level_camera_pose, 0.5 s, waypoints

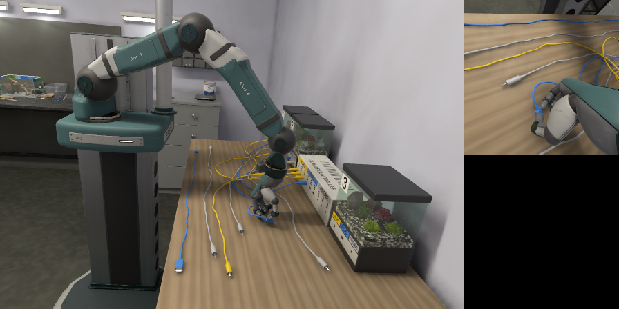R 141 477 745, 27 83 -49, -48 55 68, 4, tips 18 32 108, 18 58 109, 7 46 63. Base. Camera 491, 3 35 94, 100 -8 0
R535619436527583451452555568004t500500500i500500500m500500500 B500500500

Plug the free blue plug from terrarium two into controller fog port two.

R536619436524584452451554569000t503521487i505479486
